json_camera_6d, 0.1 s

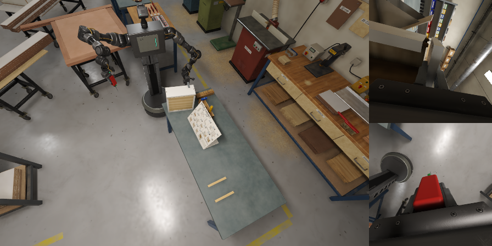R -659 -389 1400, -4 48 88, -42 79 -45, 42. L 47 -385 1674, 18 87 -46, 5 -47 -88, 16. Base. Camera 1575, 4 -48 -88
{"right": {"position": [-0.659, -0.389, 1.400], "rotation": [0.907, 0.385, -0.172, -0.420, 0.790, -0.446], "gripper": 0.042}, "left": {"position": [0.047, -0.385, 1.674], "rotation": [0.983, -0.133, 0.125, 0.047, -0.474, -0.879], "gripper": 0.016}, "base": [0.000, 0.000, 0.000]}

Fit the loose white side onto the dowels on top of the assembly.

{"right": {"position": [-0.659, -0.390, 1.400], "rotation": [0.907, 0.385, -0.173, -0.420, 0.790, -0.446], "gripper": 0.032}, "left": {"position": [0.047, -0.384, 1.676], "rotation": [0.983, -0.127, 0.136, 0.058, -0.482, -0.874], "gripper": 0.000}, "base": [0.000, 0.000, 0.000]}
